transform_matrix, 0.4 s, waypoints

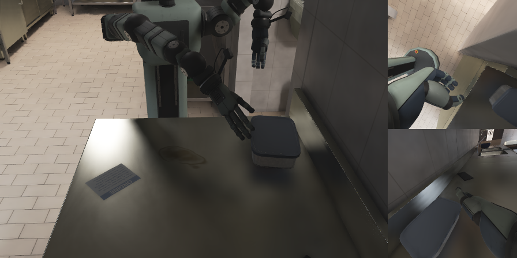R 716 122 991, 1 80 -60, 97 -14 -17, 25, tips 47 87 62, 23 120 82, 3 129 86, -15 121 82. L 462 253 1023, 80 -31 -51, 47 -19 86, 22, tips 13 -22 104, 18 -57 105, 4 -56 105, -11 -57 102. Camera 1465 -193 1471, -81 18 -55, 21 98 0
right matrix: 0.222 0.975 0.014 0.716 0.583 -0.144 0.800 0.122 0.781 -0.170 -0.600 0.991; gripper: 0.025; thumb: 0.047 0.087 0.062; index: 0.023 0.120 0.082; middle: 0.003 0.129 0.086; ring: -0.015 0.121 0.082
left matrix: 0.369 0.471 0.801 0.462 0.929 -0.195 -0.314 0.253 0.008 0.860 -0.510 1.023; gripper: 0.022; thumb: 0.013 -0.022 0.104; index: 0.018 -0.057 0.105; middle: 0.004 -0.056 0.105; ring: -0.011 -0.057 0.102

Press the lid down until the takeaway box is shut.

right matrix: -0.174 0.983 0.060 0.712 0.788 0.102 0.607 0.133 0.591 0.152 -0.792 0.961; thumb: 0.046 0.087 0.063
left ring: -0.010 -0.057 0.102
